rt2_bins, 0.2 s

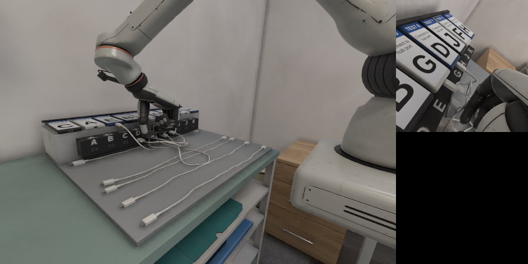R 629 130 54, -1 -6 -100, 2 -100 6, 4, tips 24 48 154, 25 85 156, 9 62 105, -14 57 94, -31 56 85. Base. Camera 123 526 254, 62 -74 -27, -76 -65 5

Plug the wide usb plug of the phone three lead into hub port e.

0 130 129 122 128 128 128 249 128 128 128 128 128 128 128 128 128 128 128 128 128 128 128 128 128 128
